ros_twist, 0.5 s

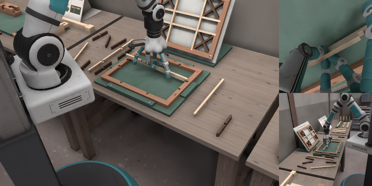R 507 103 50, -3 2 -100, 92 39 -2, 5, tips 0 -10 146, 89 -29 145, 6 9 146, -6 9 146, -89 -29 145. Base. Camera -15 -822 769, 33 70 -63, 87 -48 -8

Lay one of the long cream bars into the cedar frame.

twist: {linear: {x: -0.005, y: -0.001, z: -0.019}, angular: {x: 0.01, y: 0.00, z: 0.00}}
gripper: {position: 0.000}
thumb: {thumb_x: 0.000, thumb_y: 0.000, thumb_z: 0.000}
index: {index_x: 0.000, index_y: 0.000, index_z: 0.000}
middle: {middle_x: 0.000, middle_y: 0.000, middle_z: 0.000}
ring: {ring_x: 0.000, ring_y: 0.000, ring_z: 0.000}
little: {little_x: 0.000, little_y: 0.000, little_z: 0.000}
cmd_vel: {linear: {x: 0.000, y: 0.000}, angular: {z: 0.000}}
